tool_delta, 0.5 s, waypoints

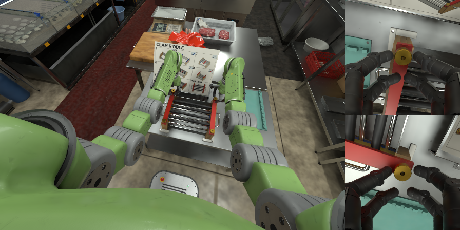R 302 668 511, 0 100 0, -11 1 99, 31, tips 18 -22 147, 18 25 147, -18 14 144, -18 -14 144. L 3 666 560, 0 100 0, 100 0 -7, 28, tips 18 23 146, 18 -22 147, -18 -10 143, -18 10 143. Base. Head 13 60. Camera 790, 0 87 50, 100 0 0

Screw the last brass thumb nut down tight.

R511516499499500370499t500499500i500499499m500508502r500492502 L510516500500500371501t500500500i500499500m500487504r500512504 B500500500 E499499
